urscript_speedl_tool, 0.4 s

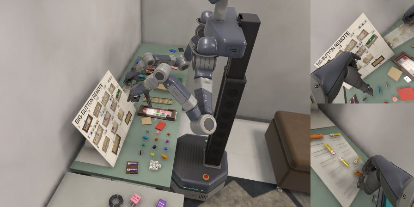R -140 898 1283, -2 100 0, -100 -2 -1, 6, tips 17 32 107, 18 62 108, 6 44 74, -10 40 66, -21 39 59. L -60 712 876, -1 100 0, 96 1 -29, 72, tips 15 12 123, 15 -106 124, 6 -44 74, -10 -40 66, -22 -39 60. Base. Camera 915, 2 63 77, 100 -3 0

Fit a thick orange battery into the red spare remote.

speedl(in_tool([0.001, 0.000, 0.028, 0.02, 0.00, 0.00]), a=5) # right
rq_move(255) # right
set_thumb([0.000, 0.014, 0.000]) # right
set_index([0.002, -0.013, 0.000]) # right
set_middle([0.000, 0.000, 0.000]) # right
set_ring([0.000, 0.000, 0.000]) # right
set_little([0.000, 0.000, 0.000]) # right
speedl(in_tool([0.000, 0.000, 0.000, 0.00, 0.00, 0.00]), a=5) # left
rq_move(64) # left
set_thumb([0.000, 0.000, 0.000]) # left
set_index([0.000, 0.000, 0.000]) # left
set_middle([0.000, 0.000, 0.000]) # left
set_ring([0.000, 0.000, 0.000]) # left
set_little([0.000, 0.000, 0.000]) # left
set_base([0.000, 0.000, 0.000])
